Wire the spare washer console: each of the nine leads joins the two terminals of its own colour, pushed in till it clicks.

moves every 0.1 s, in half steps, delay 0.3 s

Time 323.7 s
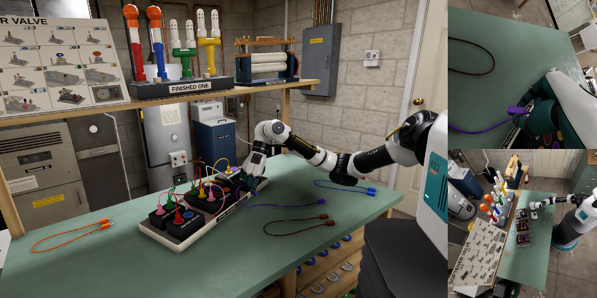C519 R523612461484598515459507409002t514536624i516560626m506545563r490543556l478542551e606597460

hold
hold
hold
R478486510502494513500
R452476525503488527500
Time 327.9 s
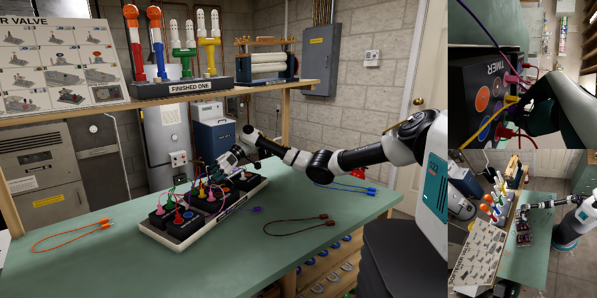C519 R483611480423563505485489402001t515536624i516559625m506545563r490543556l478542551e584591455

hold
R501498497497500499500
R501500497
R501504497497500499500
R502506496
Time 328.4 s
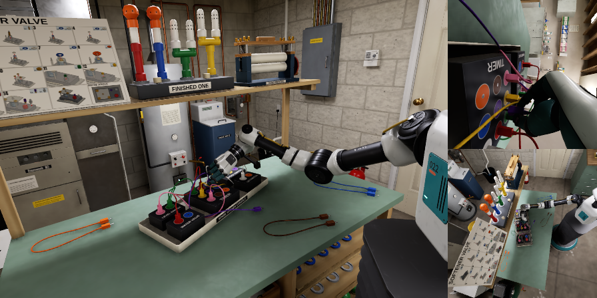C519 R482611480423564505485490402001t515536624i516559625m506545563r490543556l478542551e583590455

R503508498
R503508498
R502506499
R502504499
hold
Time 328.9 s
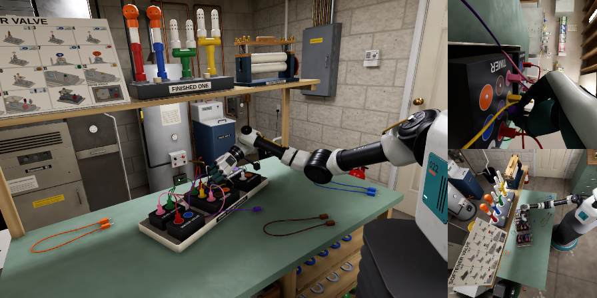C519 R482613480423564504485488402001t515536624i516559625m506545563r490543556l478542551e583590455

hold
hold
Rt504523491i504477491m500499501r500500501
Rt505533484i506468483
R501504497i507467483
R501506497t506533483m500501499r500500499
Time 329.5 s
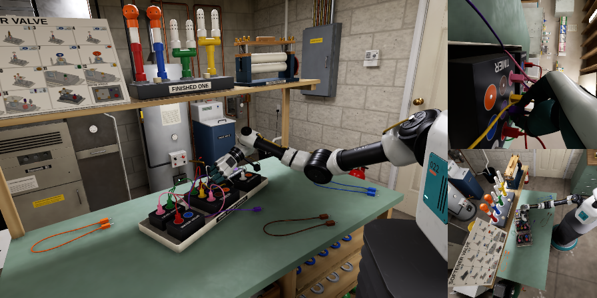C519 R482614481423564504485488402001t514536624i516560625m506545563r490543556l478542551e582590455

R502510499
R503512501t506533483
R503512501
R501514502
R502516503
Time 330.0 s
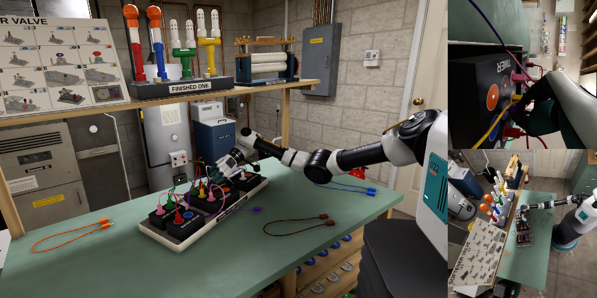C519 R482615481423564504486488402000t513538624i516560625m507545563r490543556l478542551e582590454

R502518503
R503522505
R501522504
Ri507465482
hold
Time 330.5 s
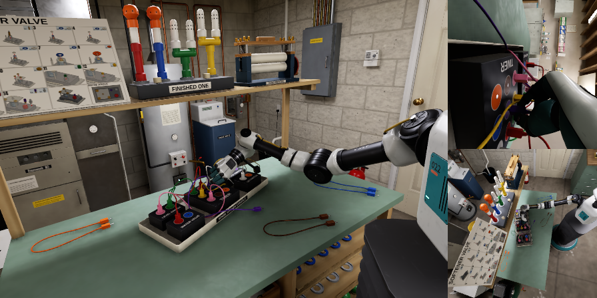C519 R482617481423563503486488402000t512539623i515560626m507545563r490543556l478542551e582590454

hold
R500508500
R500502500
R501496497
R501492497
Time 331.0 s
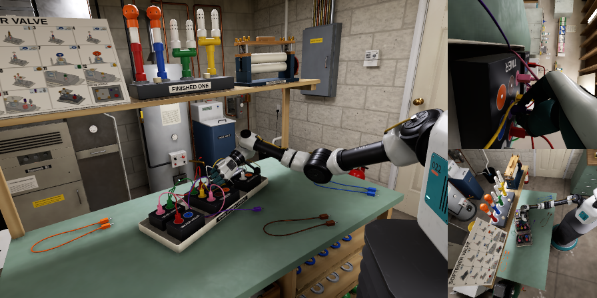C519 R483618481423563503486487402000t511539623i515561626m507545563r490543556l478542551e581589454

R501492497
R501492497
hold
hold
Rt506528486i506468484m500499501r500500501
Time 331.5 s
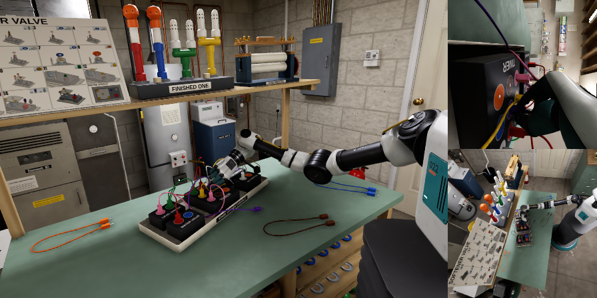C519 R482617481423564503485488402000t513539623i516561626m507545563r490543556l478542551e582590454

Rt504513495i503483493m500498504r500498503l501499503
Rt502494500i500501498m500500506r500499505l501497505
Rt501487501i499508500m500499506r500498505l500498504
Rt501487501i498509500
Ri498508501m500500502r500500502l500500502
Rt500497500i499505500m500500502r500500502
Ri499503500m500500502r500500502
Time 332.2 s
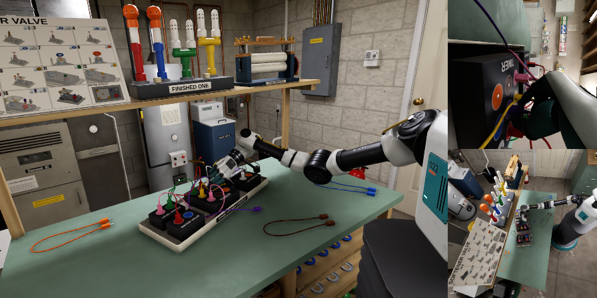C519 R482617481423564504485488402009t515530624i516565625m507544569r490541561l478539556e582590454

Rt500501500m500500502r500500502l501500502
Rm500500502r500500502
Ri500499500m499500502l500500502
Rl500500501
R508492497m500500501
R517484496i500499500m500500501
R534470497i500498500
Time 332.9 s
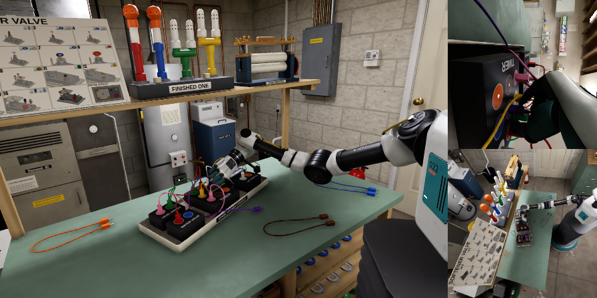C519 R482617481423564504485488402017t515525624i515571625m506543573r490541565l479539559e582590454

R550458496
R566456488501494494500
R580464476504486488500
R588480463507476478500
R597496451510468467500
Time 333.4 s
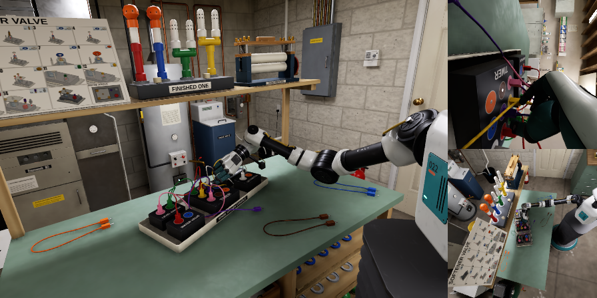C519 R489611481424564504485488402016t515525624i515569625m506543574r490541566l479539559e590592457

R600506441512462461500
R602512437513460458500
R591520445512464463500
R571532455509470470500
R544540469506480480500
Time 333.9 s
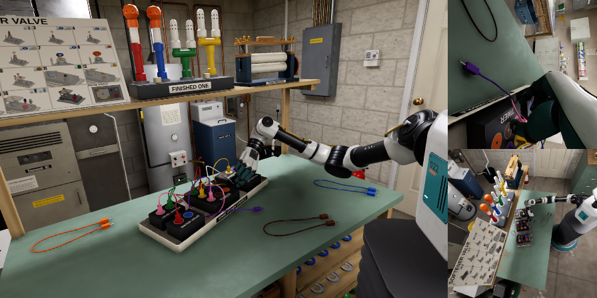C519 R512610470441580493507497400015t515525624i515569625m506543574r490541566l479539559e604590464

R518542481502488489500
R503532491501496494500
R499516496
hold
hold
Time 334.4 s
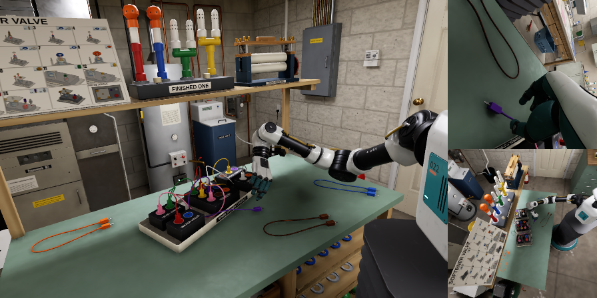C519 R525620462459590489526500403015t515525624i515569625m506543574r490541566l479539559e606595461

hold
R505514497500492500500
R508532497500484500500
R508544497500480500500
R505542497500484500500
R499534496
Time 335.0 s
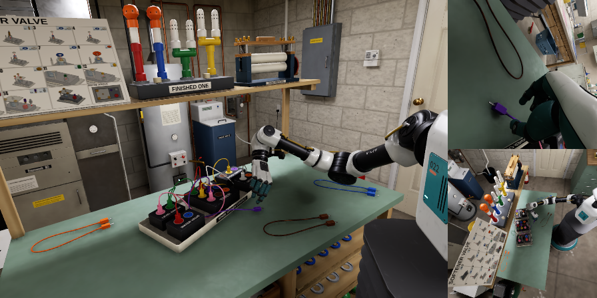C519 R526623461460591488529500404015t515525624i515569625m506543574r490541566l479539559e606596461

R497524495
R498512497
hold
hold
hold
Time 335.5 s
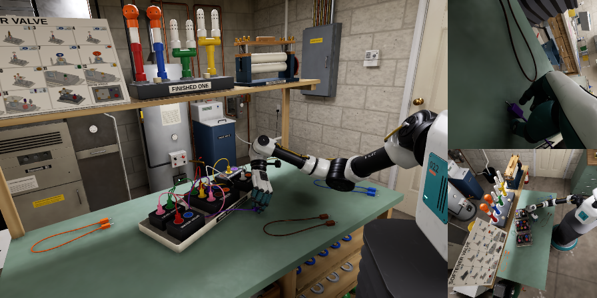C519 R526632461461591484537500407015t515525624i515569625m506543574r490541566l479539559e602600456

Rt500504500i500495500
hold
Rt500504500i500495500
Rt500504500i501495500
Rt500504500i501495500
Rt500504500i501494500
Rt500504500i500495500
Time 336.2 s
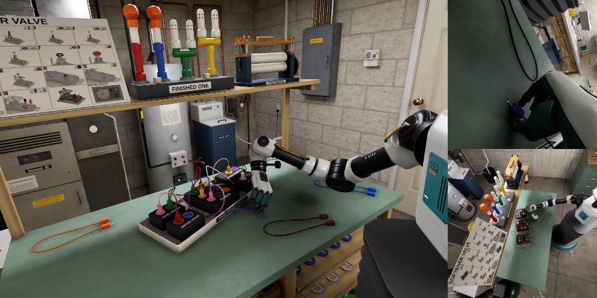C519 R526632461461591484537500407010t515529624i515564626m506543574r490541566l479539559e602600456

Rt499502500i500494500
Rt500503499i500496498m500500499l500500499
Rm500500497r500500498l500500498
Rt501504498r500500497
Rm500500497l501501498
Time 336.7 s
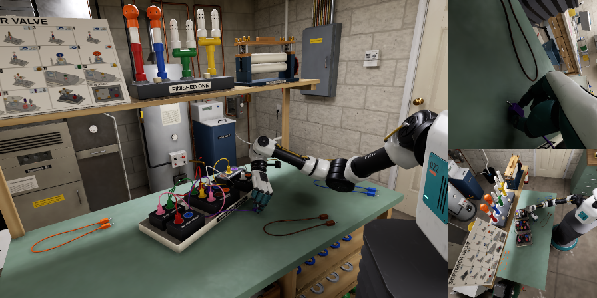C519 R526632461461591484537500407003t515533625i516559626m506543574r490541566l479539559e602600456

hold
hold
R504494495497514495500
R504494492493532490500
R506492491489552483500
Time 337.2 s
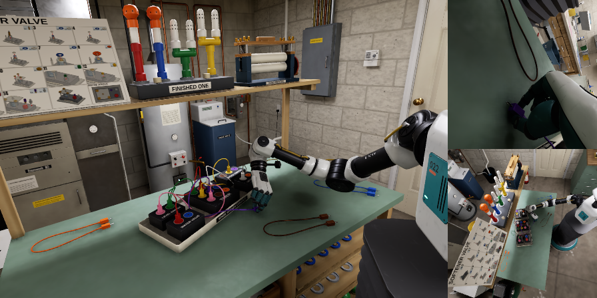C519 R526632461461591484537500407003t515533624i516558625m506544571r490541563l479540557e602600456

R508492490486562478500
R508490490485568477500
R507490488485570477500
R507490488485572477500
R507492488485572477500
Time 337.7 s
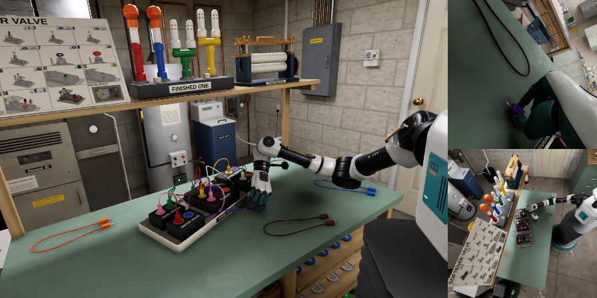C519 R527632460466594489507491401003t515533624i516558625m506544570r490541563l479540557e610599459

R507492488485572477500
R506492491485570477500
R506492491485568477500
R504492492485566477500
R504492492486566478500
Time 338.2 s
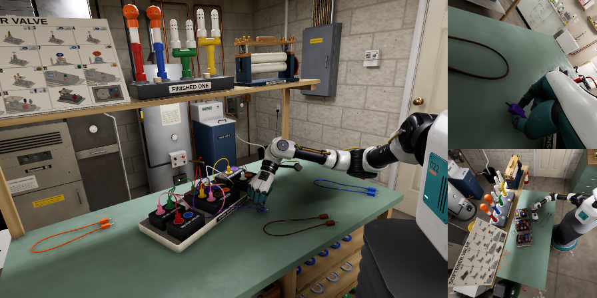C519 R529630458483598493442484420003t515533624i516558625m506544570r490541563l479540557e628591465

R504492492487564480500
R504494492485560481500
R504496492482556480500
R504500495475548480500
R504506499467536483500
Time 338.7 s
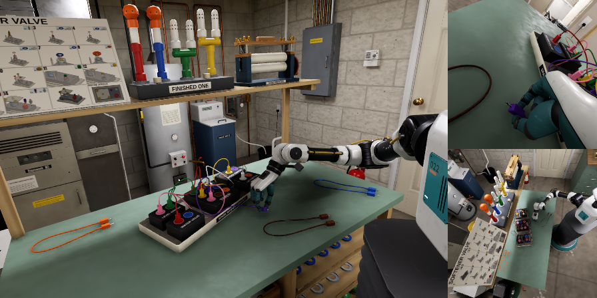C519 R531629456495599487409490460003t515533624i516558625m506544570r490541563l479540557e634587467

R501512504457520490500
R500516507450508493500
R498514508446502498500
R500512507446502498500
R499508506451500499500
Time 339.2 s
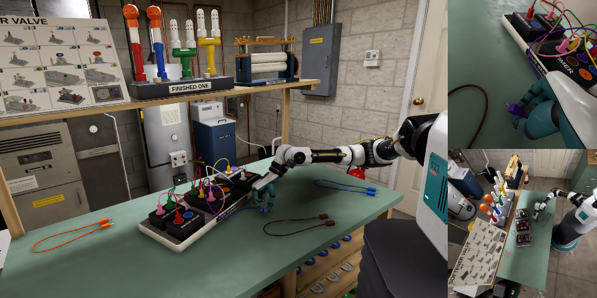C519 R532630455501594465400500496003t515533624i516558625m506544570r490541563l479540557e636586467

R500504500461500499500
R499500498478500500500
hold
Rt499503500m500500499r500500499l500500499
hold
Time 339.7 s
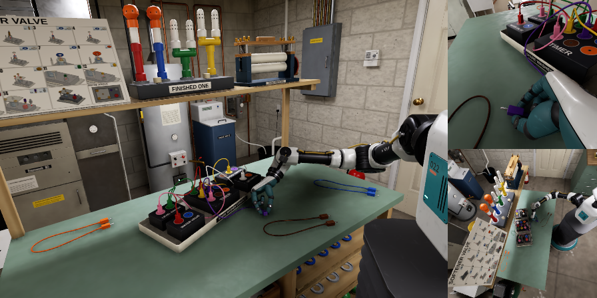C519 R532633456502571429400500497003t516533624i516558625m506544570r490541563l479540557e630591465

hold
hold
Rt500504499m500500499
Rt500506499i501495499m500500498r500501499l500500499
Rt500506498r500501498l500500498
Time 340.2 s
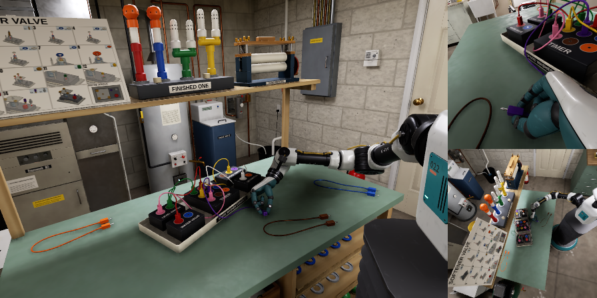C519 R532633456502568427400500497003t515533624i516559625m506544570r490541562l479540556e629591465

Ri501494498m500500497r500501498l500501498
R501498497t500506498i501493498r500501498
hold
Rl500500499
Ri501494498r499500499
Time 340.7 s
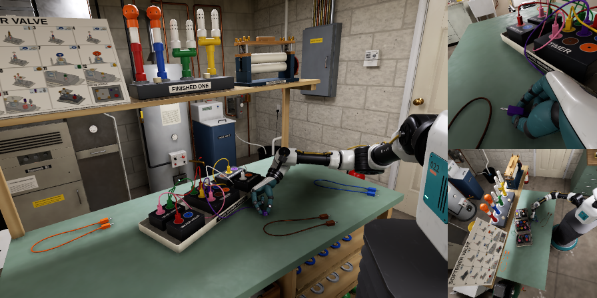C519 R532633456502568427400500497003t515533624i516558625m506544566r490542560l478541554e629591465

hold
R501498497
R501502497
hold
Rt500507498i501493498m500500499
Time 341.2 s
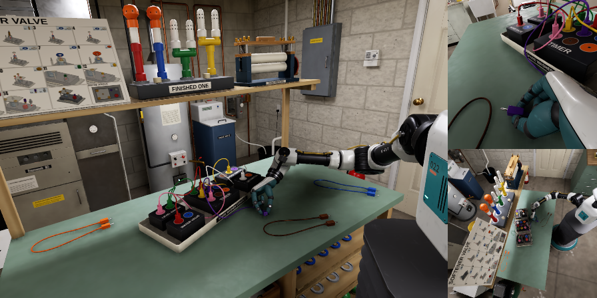C519 R532633456503568427400500497003t515533624i516558625m506544566r490542558l478541553e629591465

Rt499508498i501492498m500501498r500500499
Rt499510497i501490497r500501498l500501499
Rt499511497i501489496m500501498
Rt500513496i502488495l500501499
Rt500514496i502486495
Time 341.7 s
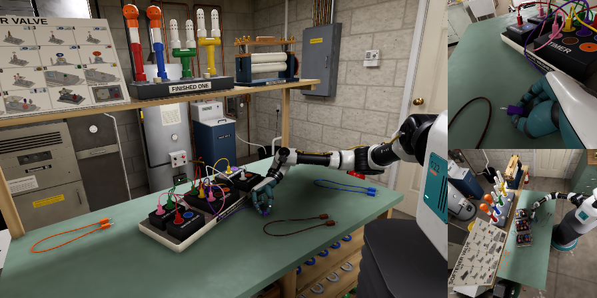C519 R532633456503568427400500497003t516534624i516558626m506545565r490542558l478541553e629592465

Rt500511497i502490497
R501500497t500503499i501497499
R501498497t500499500i500501500
Rt500496500i499503500
R501496497i499503500
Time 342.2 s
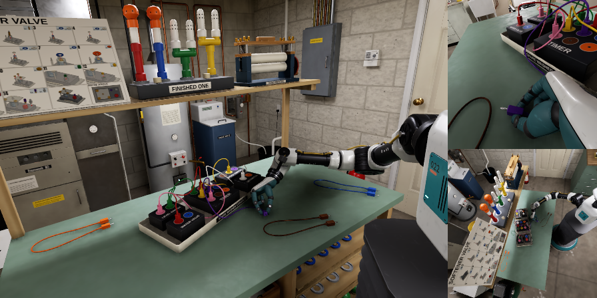C519 R532633456503568427400500497003t516534624i516558625m506545563r490543557l478542551e629592465

hold
hold
hold
hold
Ri500502500
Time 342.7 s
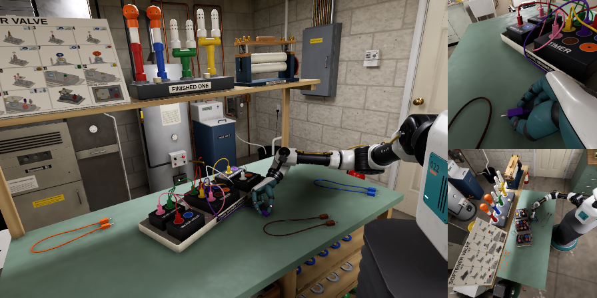C519 R532633456502568427400500497008t516530624i516561625m506545563r490543557l478542551e629591465

Ri499502500
R499498498
hold
hold
Ri500501500
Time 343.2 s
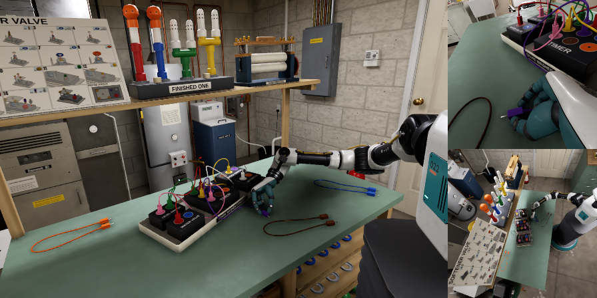C519 R532633456502568427400500497009t516530624i515562625m506545563r490543557l478542551e630591465

hold
Rt499504500i500497500m500498511r500497510l501497508
hold
R501498497t499504500
Rr500500502
Rt500508498i501492498m500500499r500501498l501500499
Rt500514496i502486496m500500497r500500497l501500497
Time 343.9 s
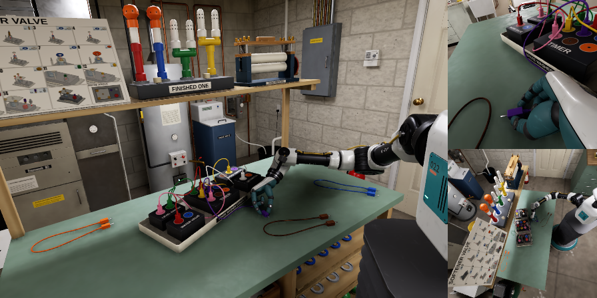C519 R532633456502568427400500497006t516531624i515561625m507543572r490540564l478539558e629591465

Rt500515495i502485495r500500497
Rm500500497r500500497l501500497
Rm500500497r500500497
Ri502486495m500500497r500500497l501501498
Rm500500497r500500497l500500498
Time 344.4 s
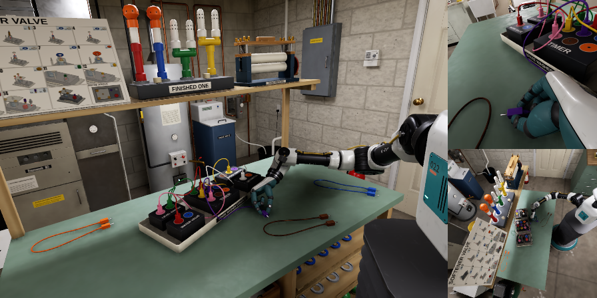C519 R532633456502568427400500497003t516533624i516559625m507543571r490540563l479539557e629591465

hold
Rm500500497r500501497l500500498
hold
R501498497500494500500t500513496i502488496r500500499
R498498497501486502500t499507498i501494498m500500502r500500502l500500503
R496498498503478501500t499500500i500501500m500500507r500499506
R495498496504472499500t499498500i500504500l500499506
R497498495504470499500t498498500
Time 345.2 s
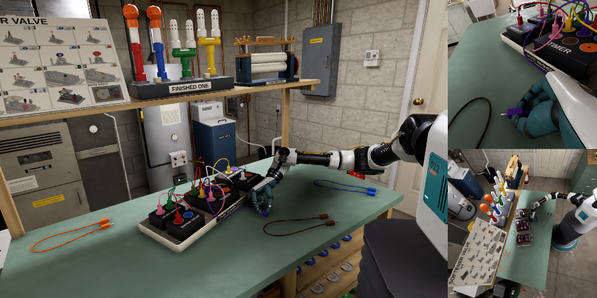C519 R532633456504568427400500495002t516534624i516559625m507544565r490540558l479540552e627593464

R497498495503470501500i499503500m499500502r500500502l500500504
R498498497503478501500m499500502r500500502
Rt497499500
Rt497499500m500500501
Rr500501501l501500500
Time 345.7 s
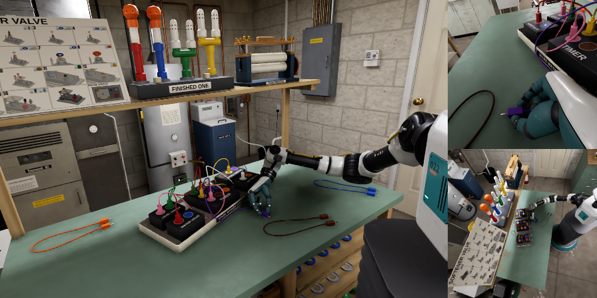C519 R531633456518570431403500474006t516532624i516562625m507543572r490540564l478539559e617598461

Ri499502501
Rt499503499i500498499
Rt500509498i501492498m500500497r500500498l500500498
Rt500515496i502487496r500500497
Rt500513496m500500497l501500497
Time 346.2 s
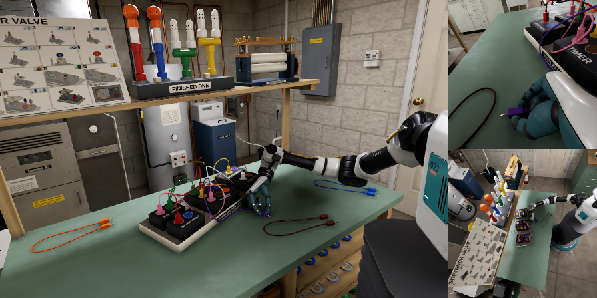C519 R531633456522571433405500469006t516532624i515562625m506543574r490540566l479539560e614599460

Rt500512496i502488496m500500497r500500497
Rt500512496m500500497r500500497l501501497
Rm500500497r500500497
hold
Rm500500497r500500497l500500498
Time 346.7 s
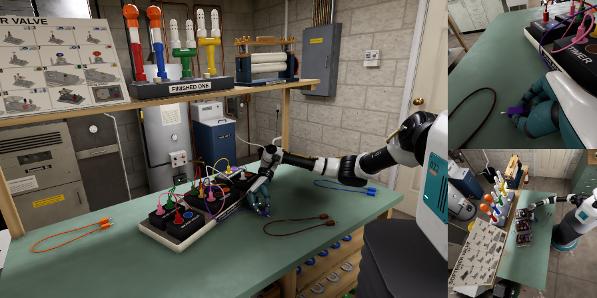C519 R531633456522571433405500469002t516535624i516560625m506544570r490540563l479539557e614599460

hold
R502488499t501521492i504480492m500500497r499501498l500500498
R501470497501500502500t503531486i506471486m500501498l500501498
R496442498507498503500t502528487i504473487m500501498r500501499
R489416498514494507500t501520492i501480492m500501498r500501498
R478394500523492513500t500514495i502487495m500501498l500501499
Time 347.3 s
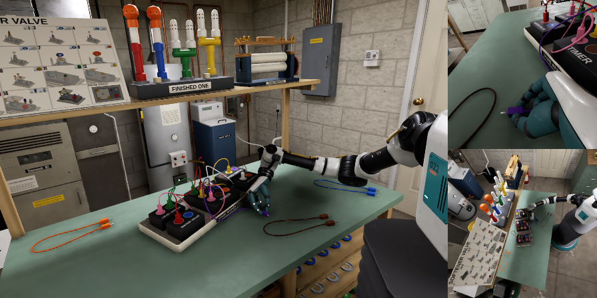C519 R531632456522571433405500469001t516535624i518559625m506544565r490541558l479540553e614598460

R469378501533490521500r500501499
R464370500540490524500r500502499
R464368500544492526500
R464370500544496526500
R464370500543500529500
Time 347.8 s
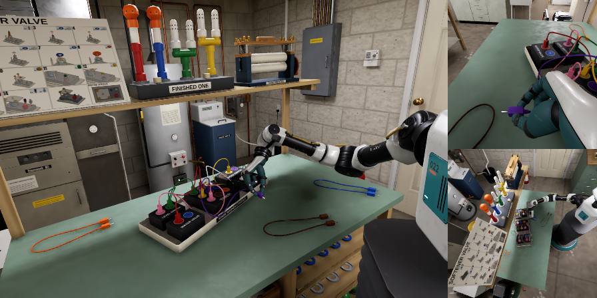C519 R526610457517584448407496463002t516535624i516560625m506545562r490542556l478542551e613591465

R463370498541504530500
R464370500543506532500
R466374499541510533500t501516495i503484495m500500501
R466376499539512534500t501519493i503481493
R468386499534514533500t502523491i504478491
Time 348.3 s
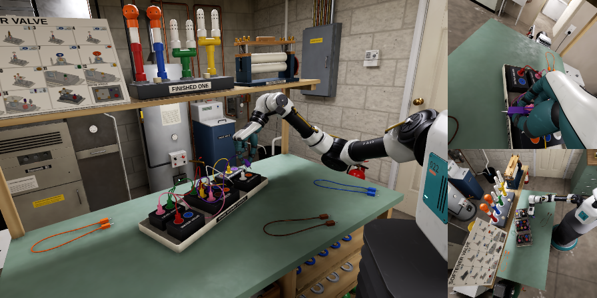C519 R516579459495598482409489460002t516535624i516560625m506545562r490543555l478542551e602585467

R473404499526514528500t502526488i504475488
R484436498518510520500t503529486i505472486
R493466497t503527488i501473487
Rt503519493i501481492m500500499l500500499
Rt502513495i502487495
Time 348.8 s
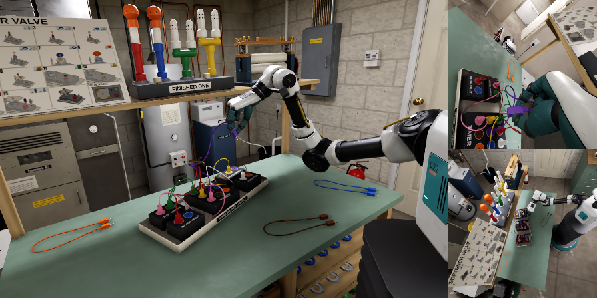C519 R507553461470595512410476465001t516536624i519559625m506545563r490543555l478542551e583581460

hold
Rt501514495
hold
hold
R504520514504510492500t501513496i501488496l500500501
